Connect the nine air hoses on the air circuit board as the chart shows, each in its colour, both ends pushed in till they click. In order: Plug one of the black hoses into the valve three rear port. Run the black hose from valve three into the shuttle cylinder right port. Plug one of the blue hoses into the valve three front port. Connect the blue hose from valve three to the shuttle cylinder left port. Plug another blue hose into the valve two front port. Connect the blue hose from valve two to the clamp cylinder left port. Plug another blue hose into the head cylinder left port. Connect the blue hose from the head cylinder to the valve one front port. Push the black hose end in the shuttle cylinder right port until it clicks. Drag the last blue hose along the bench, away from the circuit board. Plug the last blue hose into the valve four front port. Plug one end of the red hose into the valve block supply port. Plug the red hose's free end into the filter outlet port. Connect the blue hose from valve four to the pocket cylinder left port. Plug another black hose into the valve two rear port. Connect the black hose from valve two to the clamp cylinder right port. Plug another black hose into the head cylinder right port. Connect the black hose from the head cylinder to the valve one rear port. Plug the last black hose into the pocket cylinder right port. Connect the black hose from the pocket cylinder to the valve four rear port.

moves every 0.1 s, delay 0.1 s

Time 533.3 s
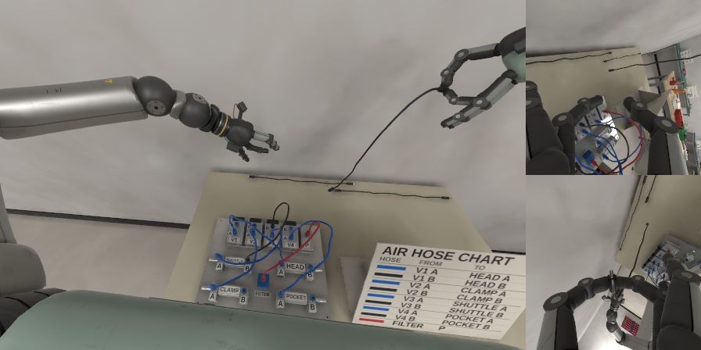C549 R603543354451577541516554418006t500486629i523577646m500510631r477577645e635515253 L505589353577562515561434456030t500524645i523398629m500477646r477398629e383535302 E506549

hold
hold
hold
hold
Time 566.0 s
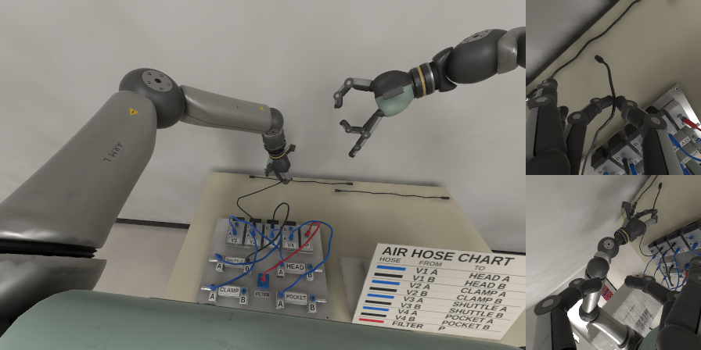C549 R547559354426561527538572441030t500475629i523602629m500523631r477602629e635524263 L523645366522598501564486424000t500511646i523415642m500493647r477423645e450537326 E506549

L529514490508508497500
L527514491508507497500
L525514490507507498500
L523514489506507499500
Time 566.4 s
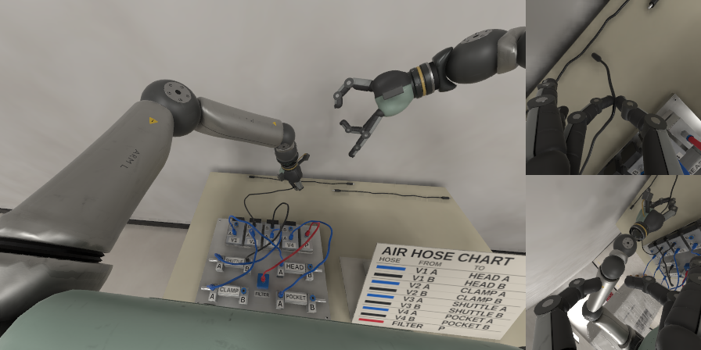C549 R547559354426561527538572441030t500475629i523602629m500523631r477602629e635524263 L536651363527596509554493416000t500511646i523415642m500493647r477423645e457541325 E506549

L522514489506506499500
L519514489506505500500
L518514488505505500500
L519514488505506500500
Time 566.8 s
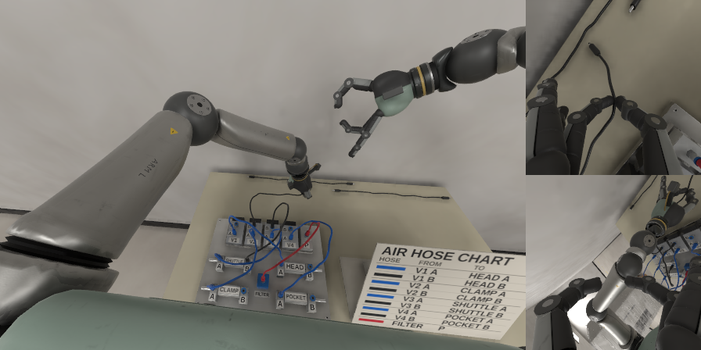C549 R547559354426561527538572441030t500475629i523602629m500523631r477602629e635524263 L545658358528595515546500411000t500511646i523415642m500493647r477423645e465546324 E506549

L518514489505506500500
L517513489504505500500
L513510492503504500500
L508506494503503500500
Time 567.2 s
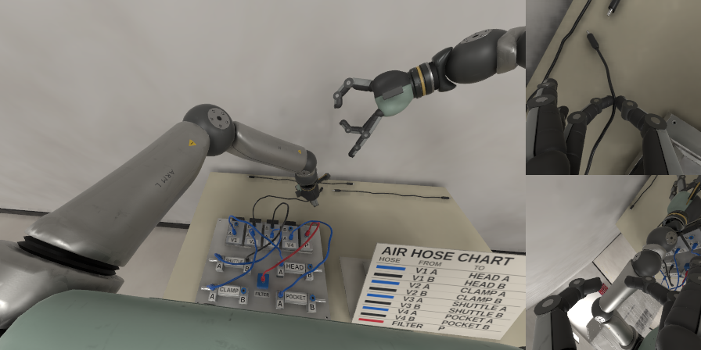C549 R547559354426561527538572441030t500475629i523602629m500523631r477602629e635524263 L554664354530594518539505408000t500511646i523415642m500494647r477423645e472550322 E506549

L503502497
L500500498
hold
hold
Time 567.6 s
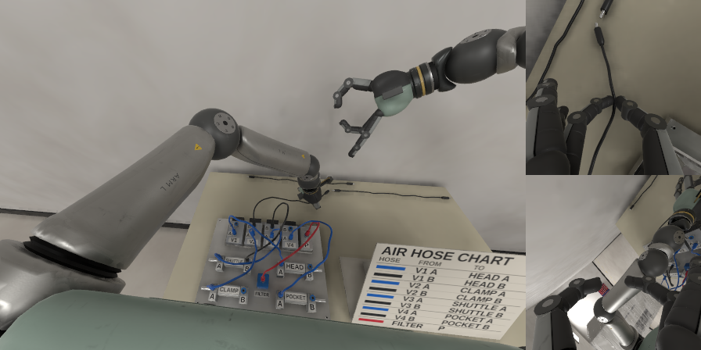C549 R547559354426561527538572441030t500475629i523602629m500523631r477602629e635524263 L555665353530593519537507407000t500511646i523415642m500494647r477423645e475552321 E506549

hold
L501499496500501500500
L503499492500503500500
L505500487500506500500
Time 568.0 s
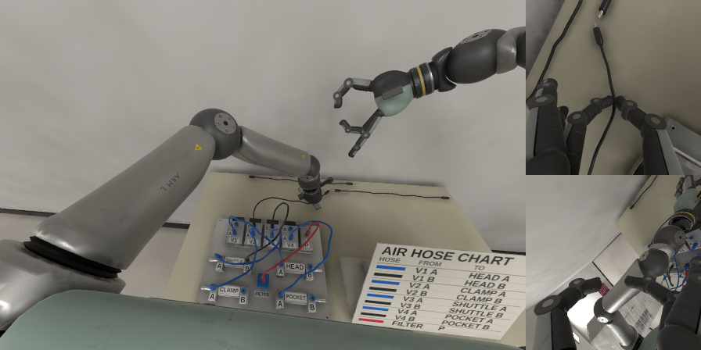C549 R547559354426561527538572441030t500475629i523602629m500523631r477602629e635524263 L556666352530594519536507407000t500511646i523415642m500494647r477423645e475552321 E506549

L507501484500507500500
L508501482500508500500
L508501482500508500500
L505500486500506500500
